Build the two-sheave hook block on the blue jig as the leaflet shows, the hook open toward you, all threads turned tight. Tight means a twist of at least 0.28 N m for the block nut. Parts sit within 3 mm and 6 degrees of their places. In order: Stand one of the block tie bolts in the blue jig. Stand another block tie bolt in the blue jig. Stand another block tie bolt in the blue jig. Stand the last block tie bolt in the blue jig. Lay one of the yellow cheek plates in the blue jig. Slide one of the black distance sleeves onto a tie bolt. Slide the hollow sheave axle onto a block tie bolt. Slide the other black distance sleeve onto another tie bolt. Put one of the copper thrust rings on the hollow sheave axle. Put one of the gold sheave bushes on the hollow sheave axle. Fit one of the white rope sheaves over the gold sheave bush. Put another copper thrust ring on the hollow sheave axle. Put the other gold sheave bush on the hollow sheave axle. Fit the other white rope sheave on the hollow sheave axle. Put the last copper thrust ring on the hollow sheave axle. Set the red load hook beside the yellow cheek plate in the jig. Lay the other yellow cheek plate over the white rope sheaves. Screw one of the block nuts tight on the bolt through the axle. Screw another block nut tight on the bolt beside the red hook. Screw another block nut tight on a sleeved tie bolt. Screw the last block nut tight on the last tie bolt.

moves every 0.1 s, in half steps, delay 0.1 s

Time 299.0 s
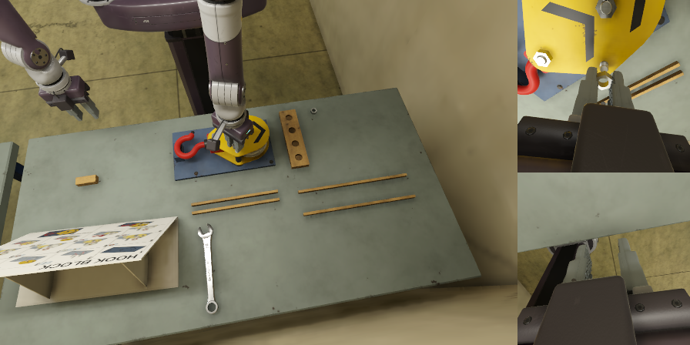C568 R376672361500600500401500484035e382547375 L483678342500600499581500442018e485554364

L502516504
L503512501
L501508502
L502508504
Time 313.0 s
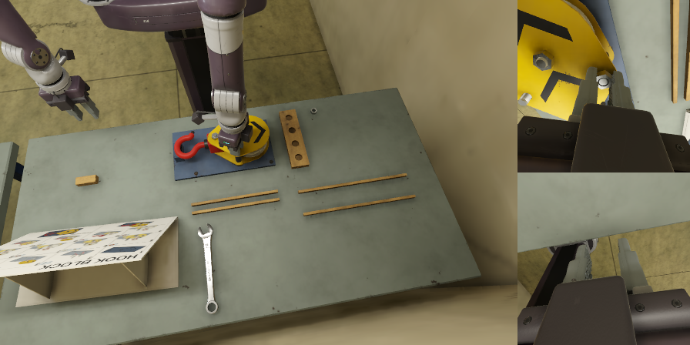C568 R376672361500600500401500484035e382547375 L483684343500600500459500409018e486560365

L503498501499616498500
L501498502499618498500
L501498502499618498500
L501498502499618498500
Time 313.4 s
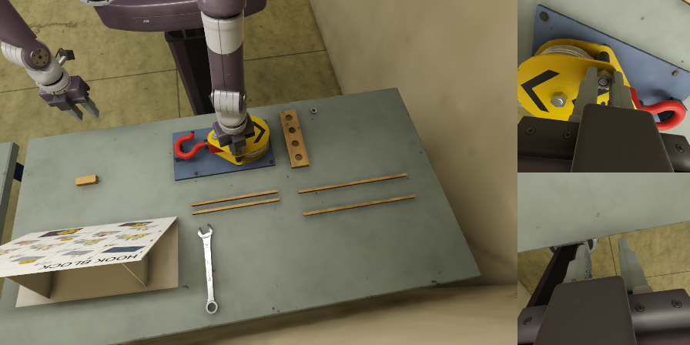C568 R376672361500600500401500484035e382547375 L483684343500600500401500483018e486561365

L501498502497616499500
L501498502497618499500
L501498502499616498500
L501498502499616498500
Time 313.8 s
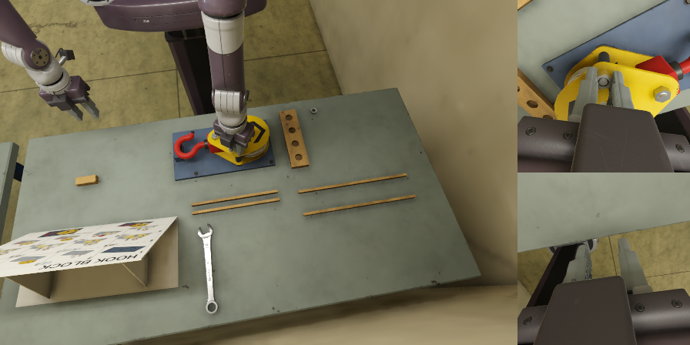C568 R376672361500600500401500484035e382547375 L483684343500600500422500563018e486561365

L501498502499618498500
L501498502497616499500
L501498502497618499500
L501498502497616499500
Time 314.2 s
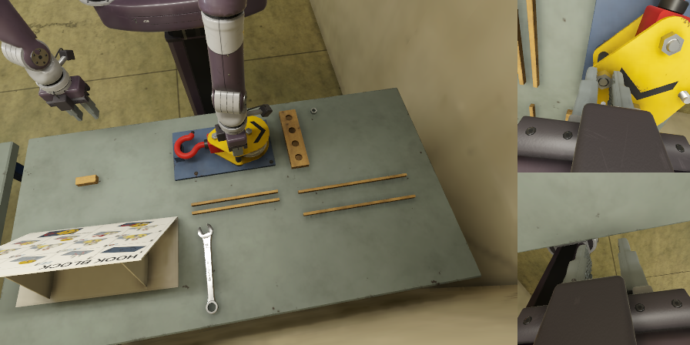C568 R376672361500600500401500484035e382547375 L483684343499600500486500599018e486561365

L501498502497618499500
L501498502497618499500
L501498502497616499500
L501498502497608499500
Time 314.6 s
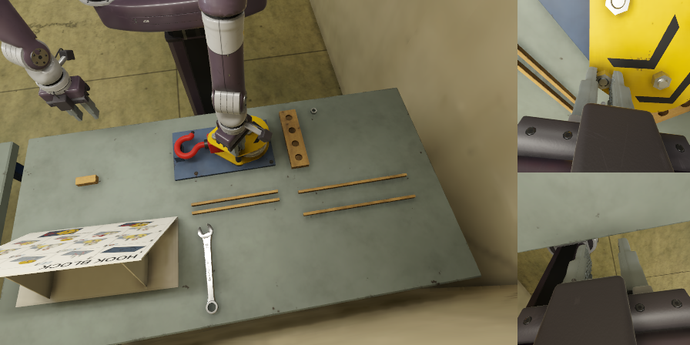C568 R376672361500600500401500484035e382547375 L483684343500600500574500567018e486561365

L501498502497570499500
L501498502497528499500
hold
hold
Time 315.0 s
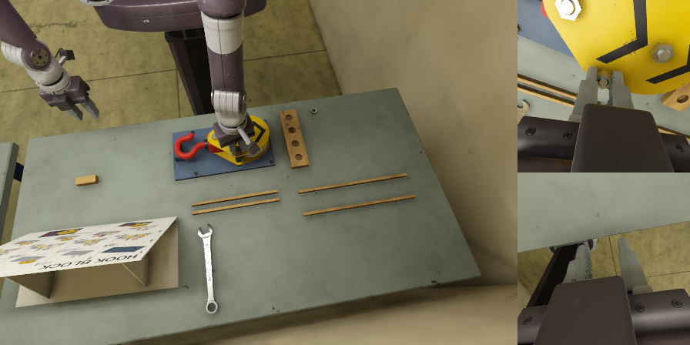C568 R376672361500600500401500484035e382547375 L483685343500600500591500541018e486561365

L501498502498492501511
L501498502498478501500
L501498502498442501500
L501498502500406500500
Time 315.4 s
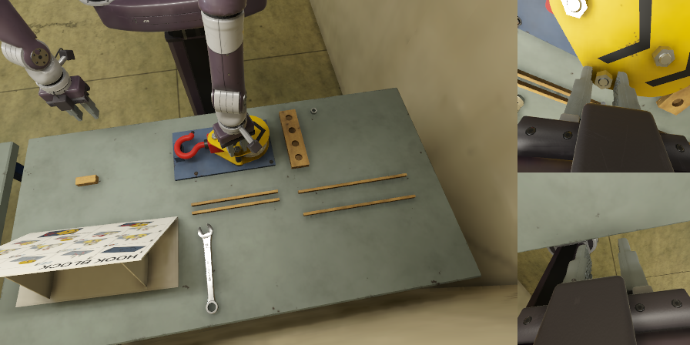C568 R376672361500600500401500484035e382547375 L483684343500600499586501552029e486561365

L501498502501388502500
L501500502499384503500
L501500502499382503500
L502498504501382502500
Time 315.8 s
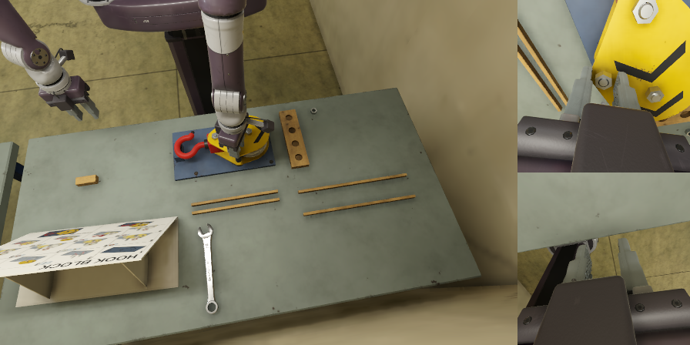C568 R376672361500600500401500484035e382547375 L483685343500600499511501599029e486561365

L502498504501382502500
L501498502501384502500
L501498502501384502500
L501498502501384502500
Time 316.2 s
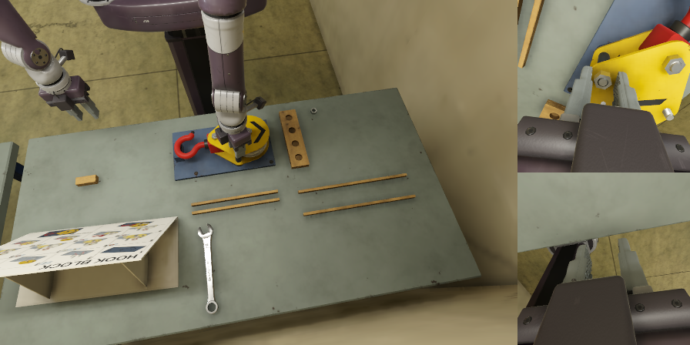C568 R376672361500600500401500484035e382547375 L483684343500600499431500573029e486561365

L501498502501382502500
L501498502501384502500
L501500502500382500500
L501500502500384500500
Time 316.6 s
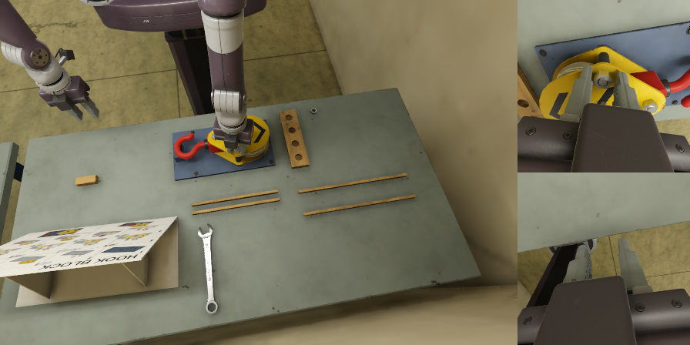C568 R376672361500600500401500484035e382547375 L483684343500600500400500505029e486561365

L501498502499384503500
L501498502499382503500
L502498504499384503500
L502498504501382502500
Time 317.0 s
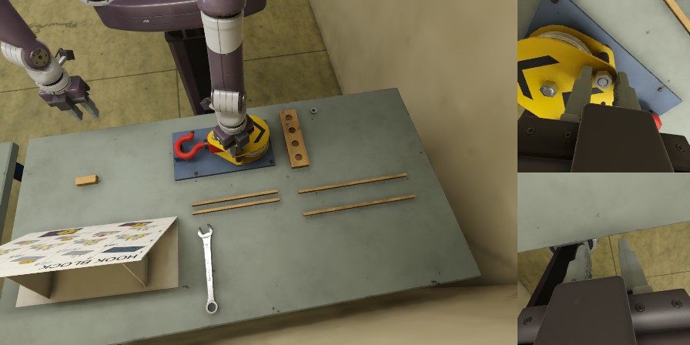C568 R376672361500600500401500484035e382547375 L483684343500600499439499421029e486561365

L501498502501384502500
L501498502498382501500
L501498502498382501500
L501498502499382503500
